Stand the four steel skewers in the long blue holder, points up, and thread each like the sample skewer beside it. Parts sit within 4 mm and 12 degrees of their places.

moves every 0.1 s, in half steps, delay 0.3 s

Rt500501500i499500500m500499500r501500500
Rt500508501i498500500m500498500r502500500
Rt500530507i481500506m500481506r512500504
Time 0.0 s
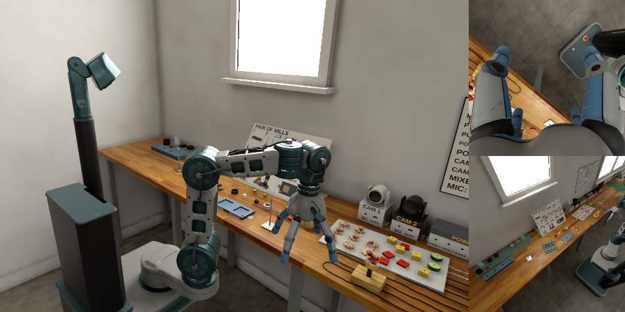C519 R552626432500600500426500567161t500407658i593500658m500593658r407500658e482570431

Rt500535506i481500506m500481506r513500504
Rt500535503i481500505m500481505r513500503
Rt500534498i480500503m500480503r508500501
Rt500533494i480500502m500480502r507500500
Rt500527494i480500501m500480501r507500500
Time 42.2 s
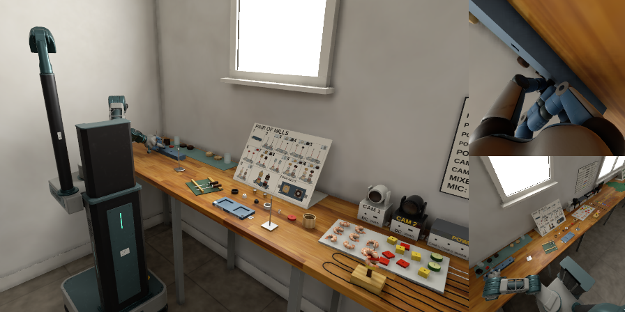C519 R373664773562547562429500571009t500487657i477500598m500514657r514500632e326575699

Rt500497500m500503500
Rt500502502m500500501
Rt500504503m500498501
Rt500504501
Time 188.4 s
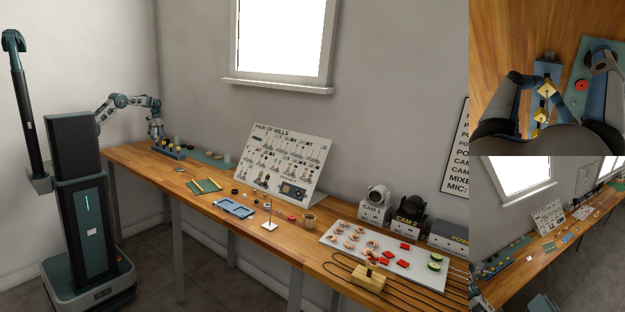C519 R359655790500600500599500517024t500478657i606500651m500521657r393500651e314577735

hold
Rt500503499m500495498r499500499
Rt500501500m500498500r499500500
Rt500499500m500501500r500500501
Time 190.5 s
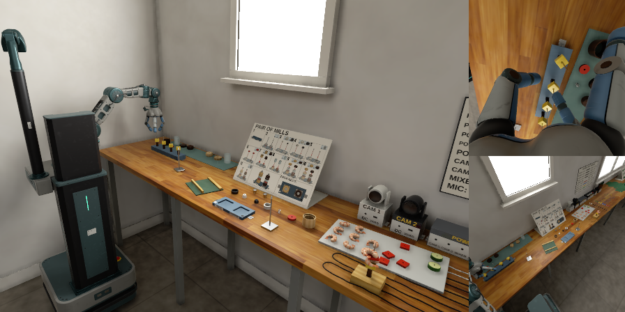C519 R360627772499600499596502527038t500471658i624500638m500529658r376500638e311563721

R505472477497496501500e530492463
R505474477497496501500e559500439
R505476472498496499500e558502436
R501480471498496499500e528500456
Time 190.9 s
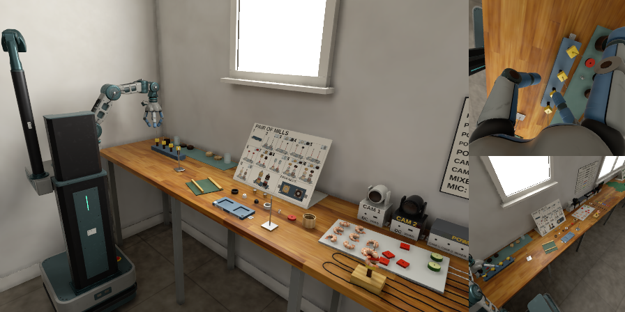C519 R361620765498600497595503531038t500471658i624500638m500529658r376500638e313560715

R496490478499496502500e498492480
R495494490
hold
hold
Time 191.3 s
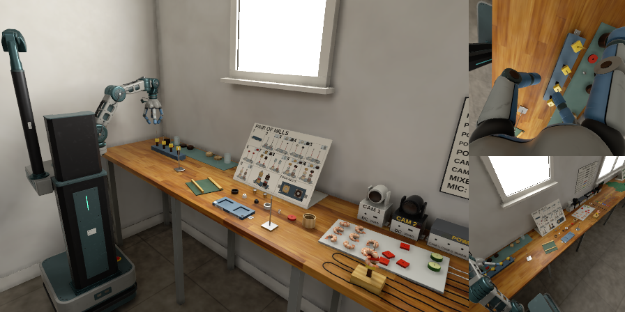C519 R362615760498600496594503533038t500471658i624500638m500529658r376500638e321560705

hold
hold
hold
R501498498
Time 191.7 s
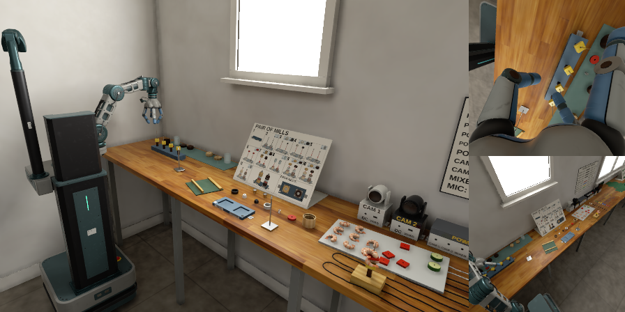C519 R362615759497600496594504534038t500471658i624500638m500529658r376500638e320560705

B498500500
B494500500
B490500500
B486500500
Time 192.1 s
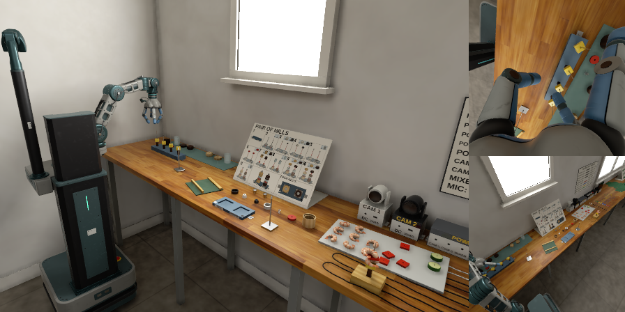C519 R362614759497600496594504534038t500471658i624500638m500529658r376500638e320560705

B482500501
B479500501
B475500501
B471500501
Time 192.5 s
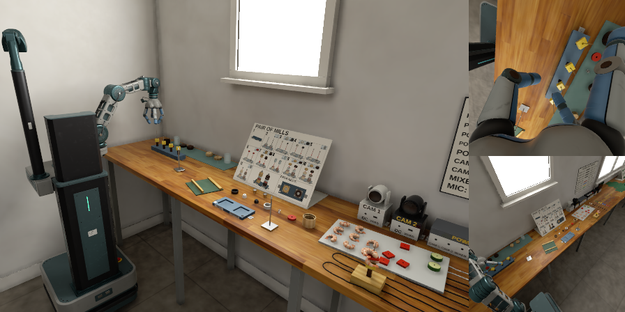C519 R365614756497600496594504534038t500471658i624500638m500529658r376500638e324560701

B468500501
B465500501
B461500501
B458500501
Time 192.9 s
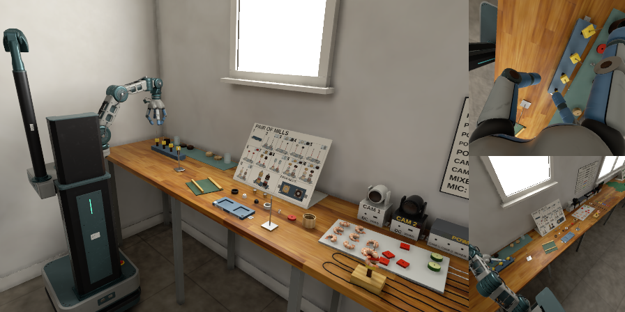C519 R373614748497600496594504534038t500471658i624500638m500529658r376500638e332560692

R501500498 B455500502
B452500502
B448500502
B445500502
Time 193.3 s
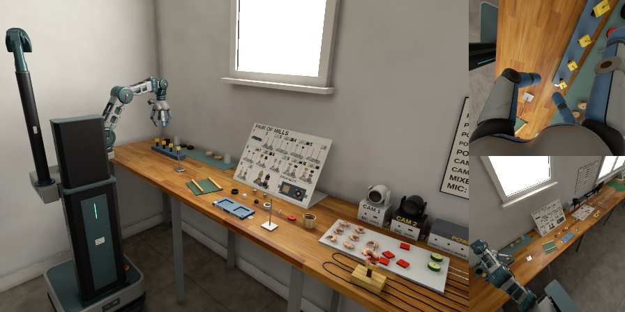C519 R384614735497600496594504534038t500471658i624500638m500529658r376500638e345560679

B443500502
B441500502
B439500502
B436500502
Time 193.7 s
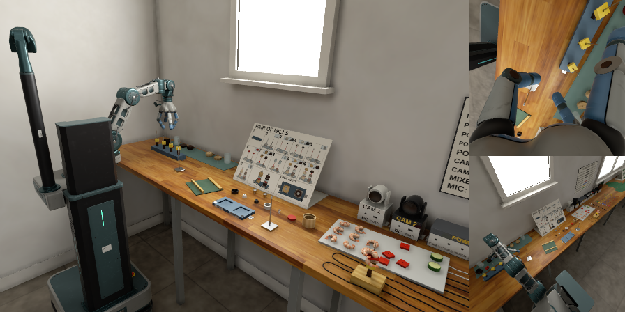C519 R399614719497600496594504535038t500471658i624500638m500529658r376500638e361560662

B434500502
B432500502
B431500502
B430500502
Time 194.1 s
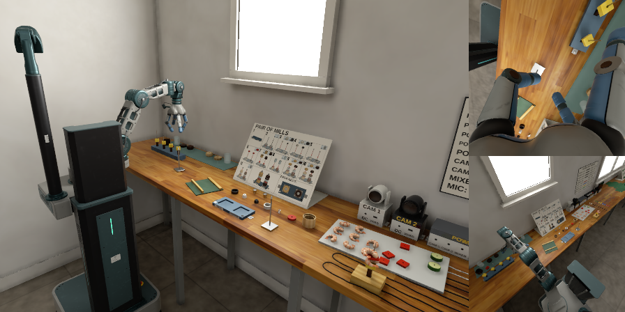C519 R418614700497600496593504535038t500471658i624500638m500529658r376500638e380560643

B428500502
B426500503
B426500503
B425500503
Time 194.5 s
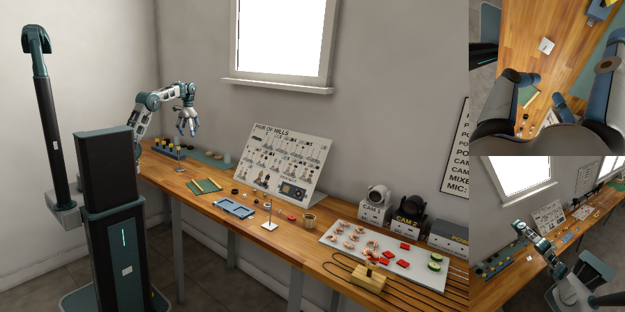C519 R438614679497600496593504536038t500471658i624500638m500529658r376500638e401560621

B424500502
B424500502
B424500502
B424499503
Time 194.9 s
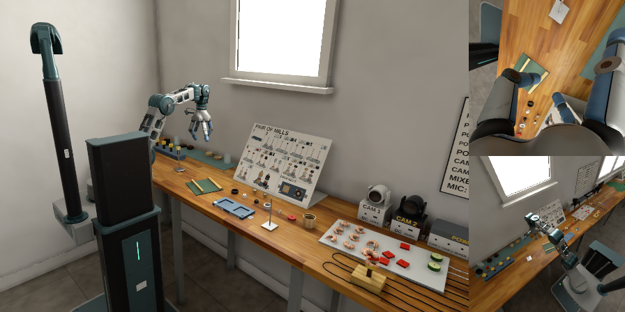C519 R460614656497600496593504536038t500471658i624500638m500529658r376500638e423560598

B424499503
B424500501
B425500500
B426500502
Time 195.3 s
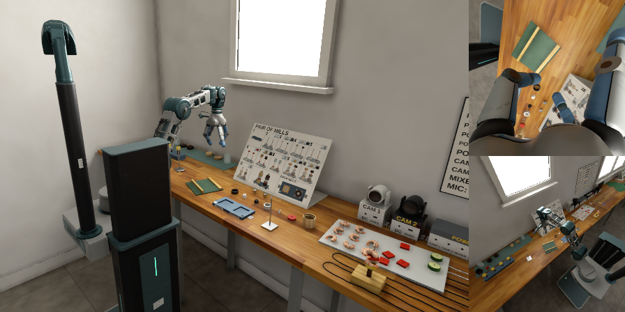C519 R483614634497600496593504537038t500471658i624500638m500529658r376500638e446560575

B427500502
B428500502
B429500502
B431500503
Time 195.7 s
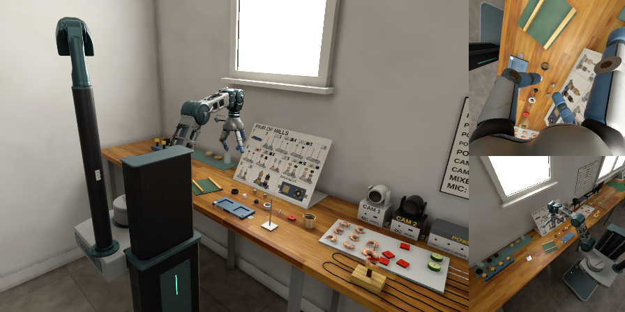C519 R506614611497600496593504538038t500471658i624500638m500529658r376500638e469560553

B433500503
B435500502
B436500502
B438500502
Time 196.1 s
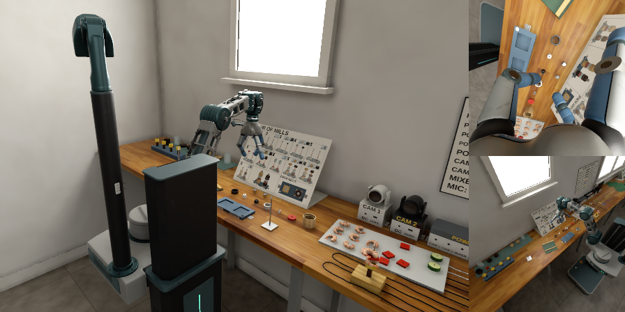C519 R527614590497600496592504538038t500471658i624500638m500529658r376500638e491560532

B441500502
B444500502
B446500502
B449500502
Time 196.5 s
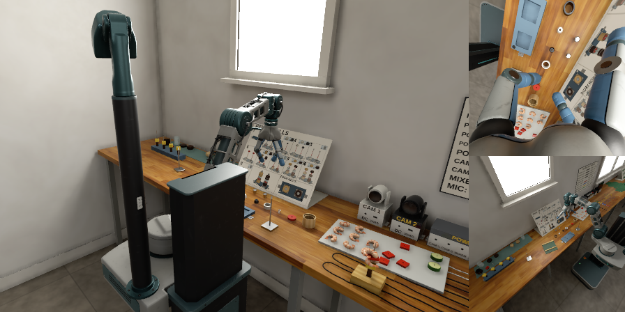C519 R547614572497600496592504539038t500471658i624500638m500529658r376500638e510560513

B452500501
B455500501
B458500501
B462500501
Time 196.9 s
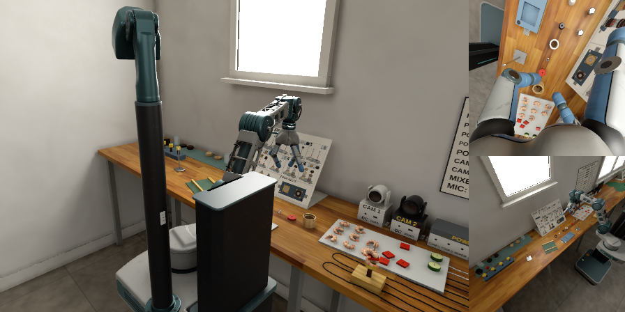C519 R565614554497600496592504539038t500471658i624500638m500529658r376500638e526560498

B465500501
B468500501
B472500501
B475500501
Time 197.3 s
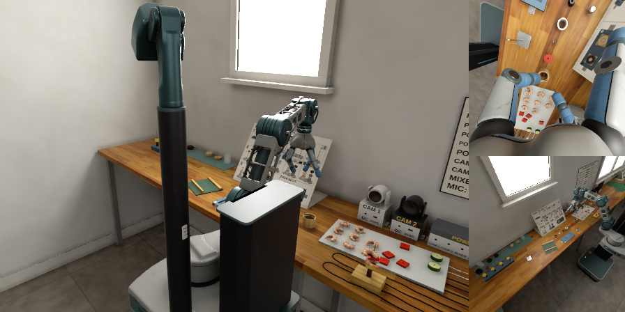C519 R575614544497600496592504539038t500471658i624500638m500529658r376500638e538560487

B479500501
B483500501
B487500500
B490500500
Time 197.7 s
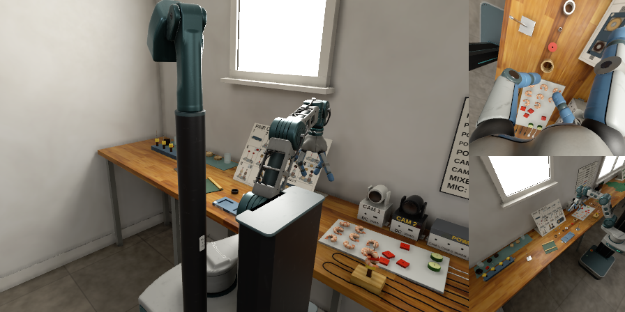C519 R584614536497600496592504540038t500471658i624500638m500529658r376500638e546560479

B494500499
hold
hold
R502502501t500502500m500499500
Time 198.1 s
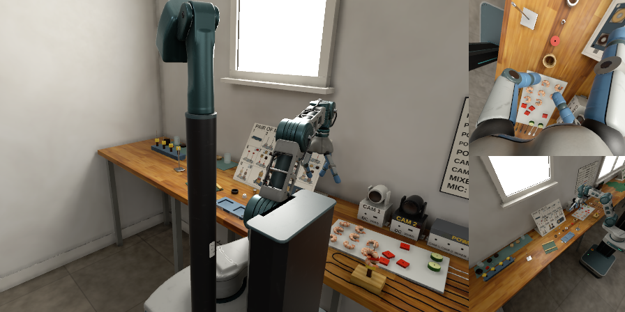C519 R588614533497600496592504540038t500471658i624500638m500529658r376500638e549560476

R513518498500498500500t500505500m500495500
R528536498500496500500t500505500
R545560497497492501500t500505500m500495500e558540497
R558576497497490501500t500505500m500495500
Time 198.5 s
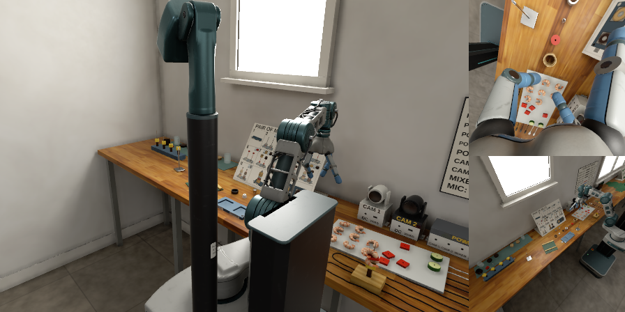C519 R589616533498600496591504540035t500473658i624500638m500527658r376500638e550560476

R567590494497490501500t500501500m500499500
R564594495499488502500t500508497i499500501m500488495r502500502
R561592498499488502500t500501499i500500499m500498499r500500499
R564588497499490502500t500508497i498500502m500488495r503500502
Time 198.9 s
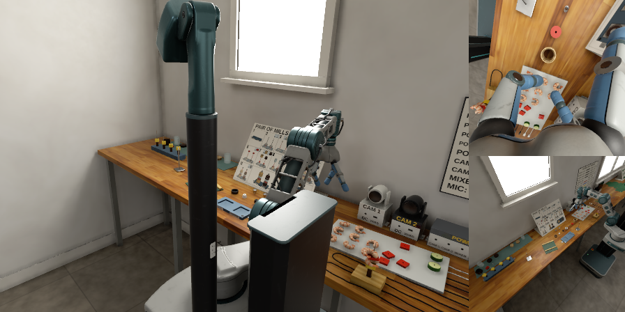C519 R598628532497600494589505545024t500479658i624500638m500522658r376500638e564573476

R560580496498490499500t500512494i494500505m500482490r506500505
R553570498498490499500t500515492i493500506m500478487r506500505
R542556499498492499500t500494503i502500498m500509505r497500498
R532544499
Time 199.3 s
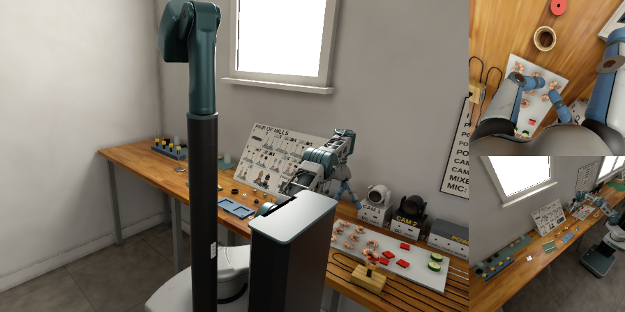C519 R611646532496600492585507552010t500485655i623500639m500514654r378500639e575590479

R521528500501496498500t500491505
R515518498
R508508500
hold
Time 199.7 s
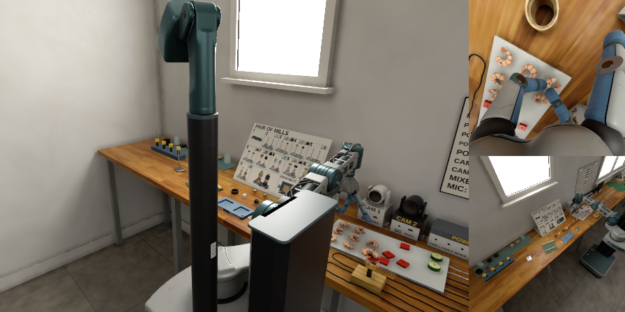C519 R620658531497599491582508556015t500482657i623500639m500517656r376500639e579601482

R500500500500500500500
hold
hold
hold
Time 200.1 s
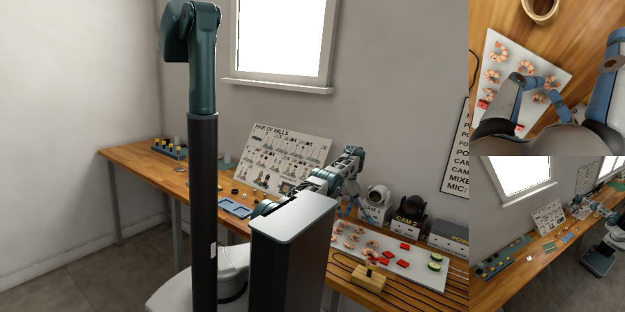C519 R621659531497600491582508557019t500481658i624500638m500519657r376500638e579603482

R500516500500498500500
R501532498500494500500
R503540499500492500500
R503536499500494500500
R500528500500496500500
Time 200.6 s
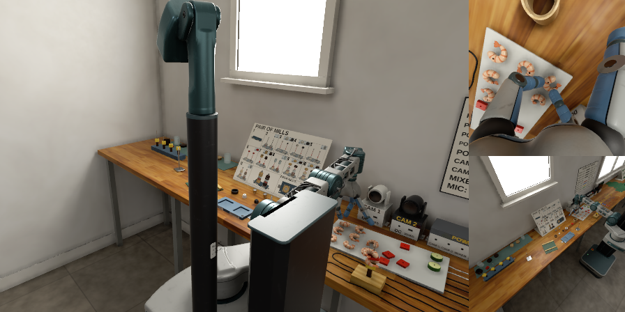C519 R621663531497600491581508559019t500481658i624500638m500519657r376500638e580606482

R500520500
R500510500500498500500
hold
hold
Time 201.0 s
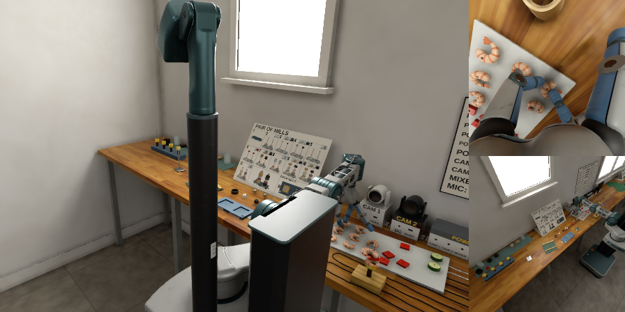C519 R621669531497599490579508561019t500481658i624500638m500519657r376500638e580612482

hold
hold
hold
Rt500505500m500495500
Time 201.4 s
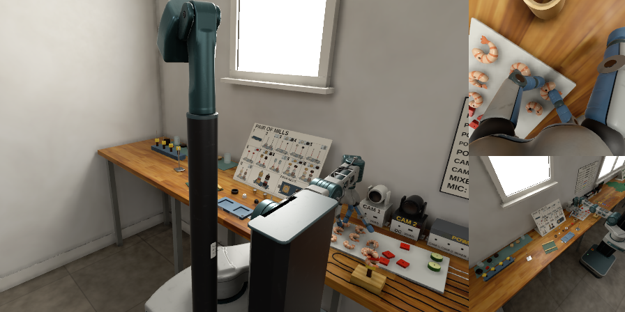C519 R621669531498599490578508562019t500481658i624500638m500519657r376500638e580613482

hold
Rt500505500m500495500
Rt500502498i500500501m500497498
Rt500505496i495500504m500492495r503500503
Ri493500506r507500506
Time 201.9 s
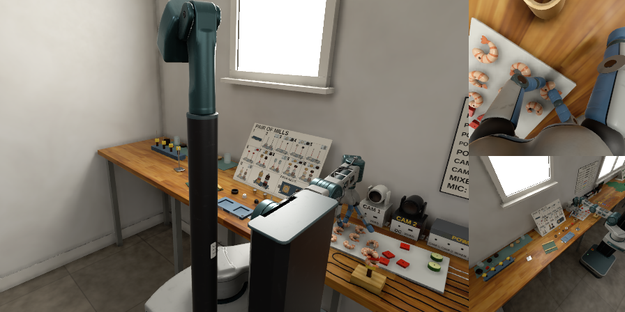C519 R621669531498599490578508562014t500484658i624500638m500517658r376500638e580613482

Rt500506498m500491496r507500506
Ri493500505r507500506
Ri493500505r507500505
Ri493500505r507500505
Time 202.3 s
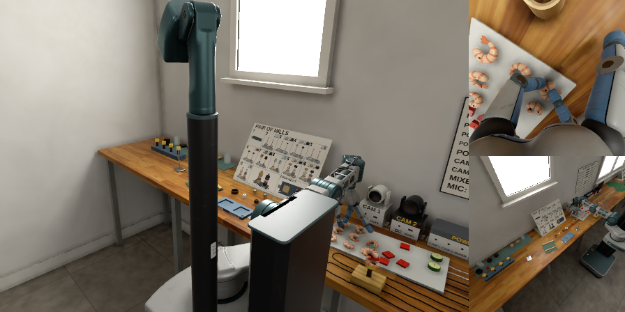C519 R621669531497599490578508562012t500485657i618500643m500516657r381500643e580613482

Ri493500505
Ri493500505r506500504
Ri493500504r505500503
R500498500
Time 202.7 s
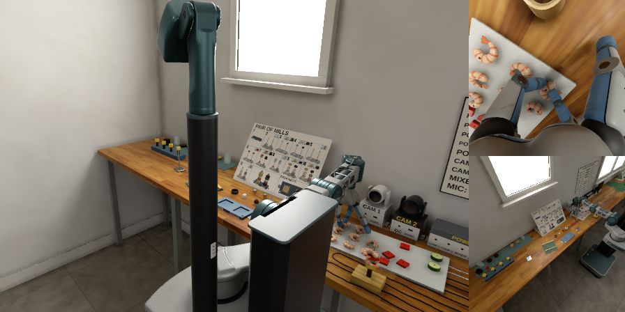C519 R621669531497599490578508562012t500485657i611500649m500516657r389500648e580613482

R498478499504500499500i496500502r503500502
R498454499509500497500r504500502
R491422495512502495500
R482402497513506498500
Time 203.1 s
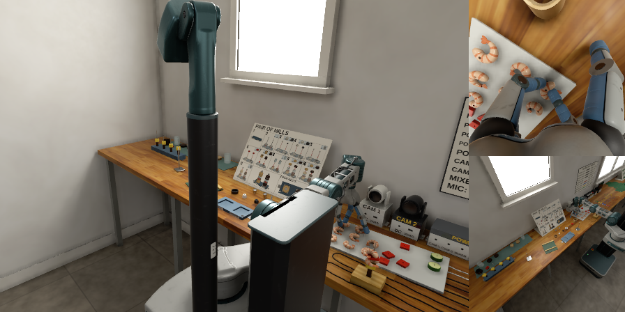C519 R621668531498600491578507562012t500485657i604500653m500516658r394500651e580611482

R469392499508510500500
R458392499502514501500
R449394501497514501500
R449394501495516503500
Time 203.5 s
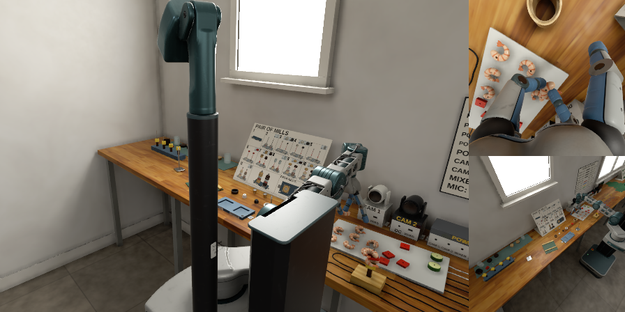C519 R617646531500600499582500558012t500485657i603500653m500516658r397500653e578593475

R453402498495514503500
R456414501496512501500
R465428499496510501500
R473440500497510501500
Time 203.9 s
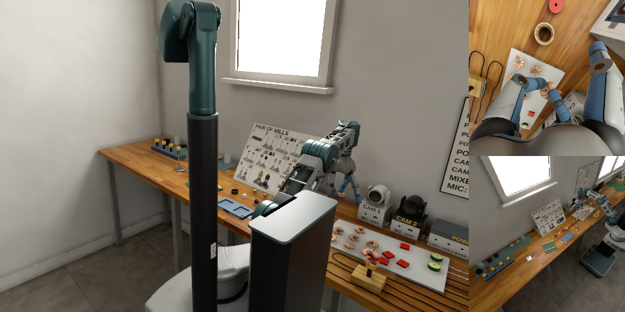C519 R608628531499600498587502550012t500485657i603500653m500516658r397500653e566571476

R480458502497506501500
R489474501498504499500
R496488499
hold
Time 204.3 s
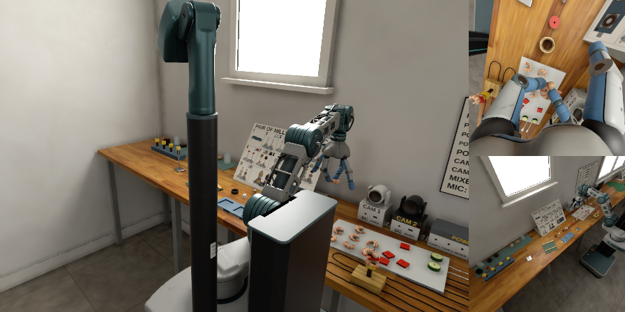C519 R601615531498600496590504544012t500485657i603500653m500516658r397500653e556565480

hold
hold
hold
hold
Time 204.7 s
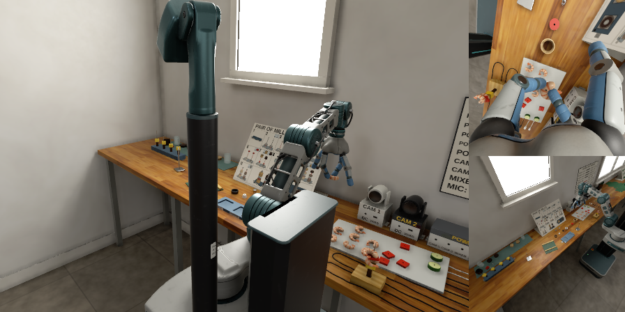C519 R601614530498600496590504543012t500485657i603500653m500516658r397500653e556565480

B503500501
B508500500
B512500500
B516500499
B521500499
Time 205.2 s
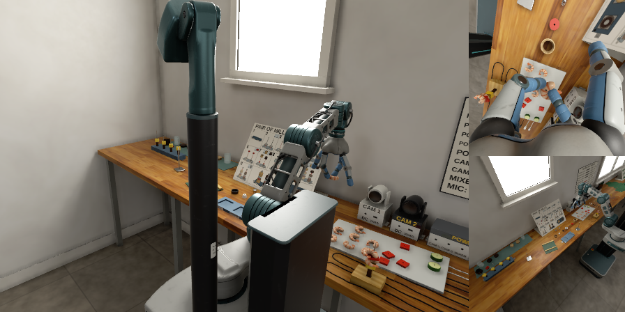C519 R600614531498600496590504543012t500485657i603500653m500516658r397500653e555565481

B525500499
B529500499
B533500498
B537500498
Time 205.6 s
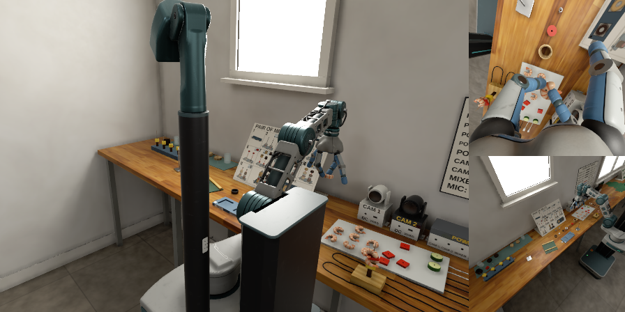C519 R595614536498600496590504543012t500485657i603500653m500516658r397500653e549565487

B541500498
B545500498
B548500498
B551500498
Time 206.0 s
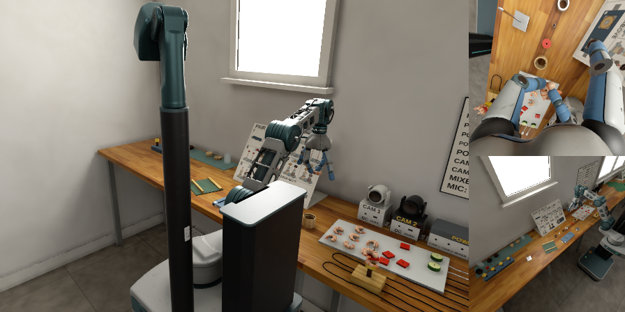C519 R584614546498600496590504543012t500485657i603500653m500516658r397500653e538565497

B554500497
B558500497
B560500497
B563500497
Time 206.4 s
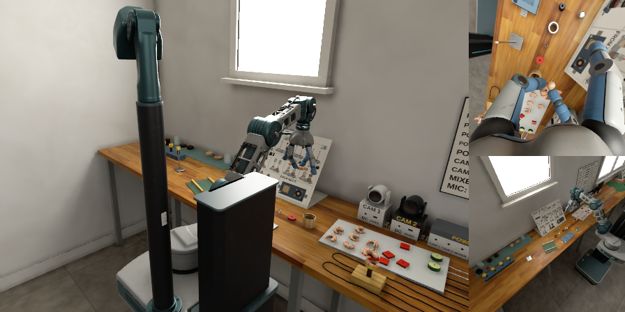C519 R569614560498600496591504542012t500485657i603500653m500516658r397500653e522565512

B565500497
B567500497
B569500497
B571500497
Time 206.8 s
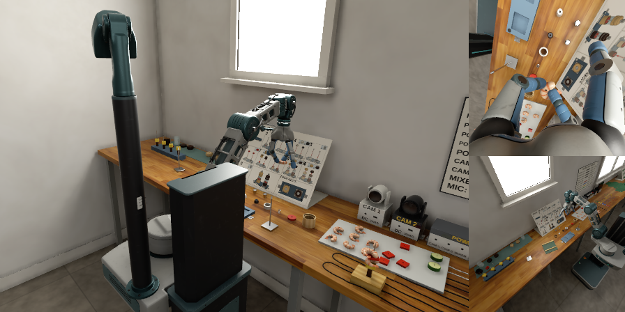C519 R551614578498600496591504542012t500485657i603500653m500516658r397500653e503565531

B572500497
B573500497
B574499496
B575499496
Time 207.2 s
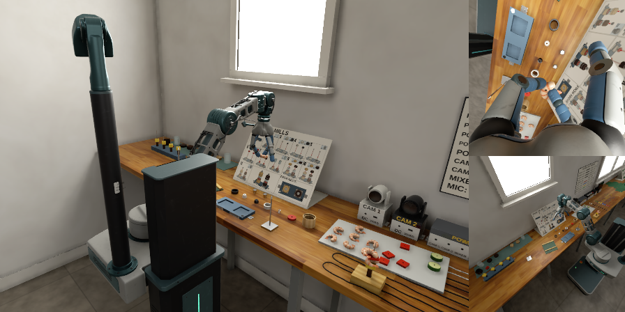C519 R530614598498600496591504541012t500485657i603500653m500516658r397500653e482565552

B576500498
Rt500504498m500490495r501500500 B576500500
B576500498
B575500497
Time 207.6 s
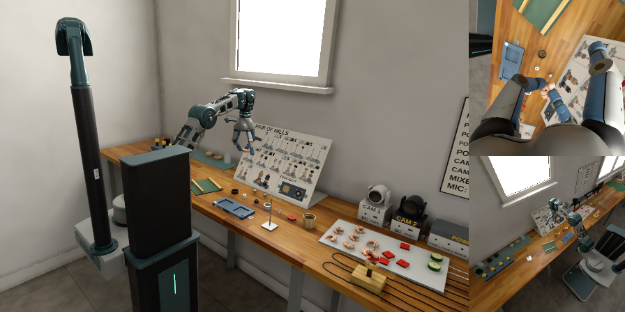C519 R506614623498600496592504540012t500485657i603500653m500516658r397500653e459565574

B574500496
B574499496
B573499496
B571500498
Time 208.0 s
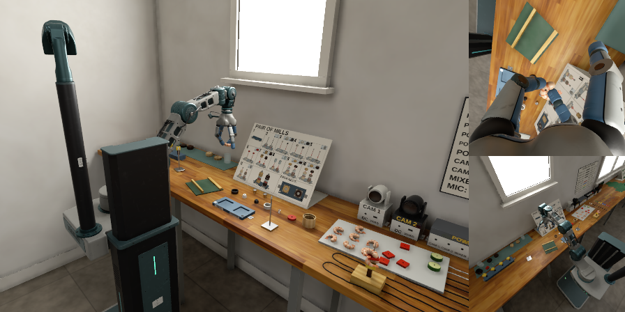C519 R483614646498600496592504539012t500485658i603500653m500516657r398500653e436565597

B569500500
B568500498
B566500497
B564500497
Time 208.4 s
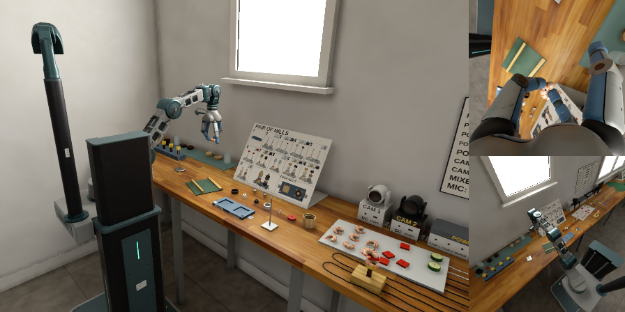C519 R462614667498600496592504538012t500485658i603500653m500516657r398500653e415565619

B561500497
B558500497
B556500497
B553500497
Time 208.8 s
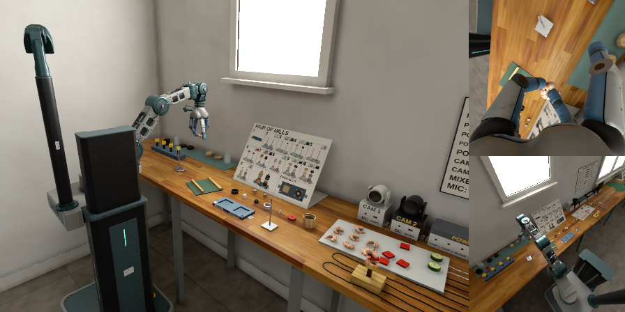C519 R446614684498600496593504538012t500485658i603500653m500516657r398500653e396565639

B549500498
B546500498
B542500498
B538500498
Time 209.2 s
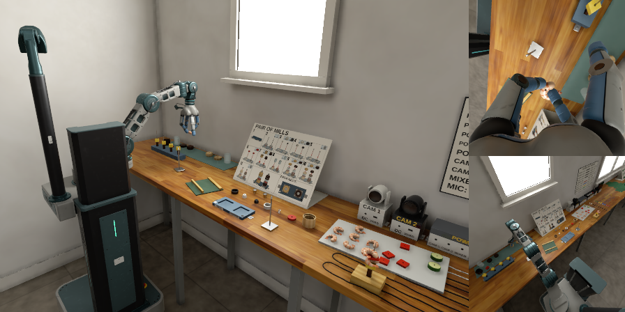C519 R430614701498600496593504537012t500485658i603500653m500516657r398500653e381565655

B535500499
B531500499
B527500499
B522500499
